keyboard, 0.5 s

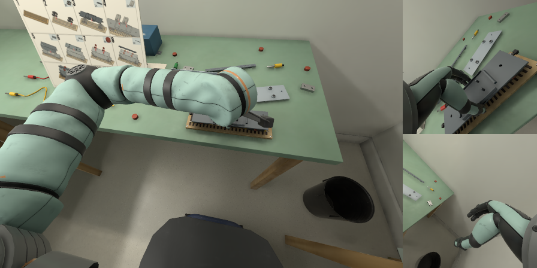R 478 -23 144, 0 100 0, 18 0 98, 54, tips 13 6 105, 18 72 105, 4 73 106. L 61 354 258, 0 100 0, -19 0 -98, 57, tips 13 -5 105, 18 -74 105, 3 -74 105. Base. Camera 1199, -5 87 49, 100 6 0

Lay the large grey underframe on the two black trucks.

L> f2 thumb -1 23 2 index 0 -15 1 middle 0 -10 1
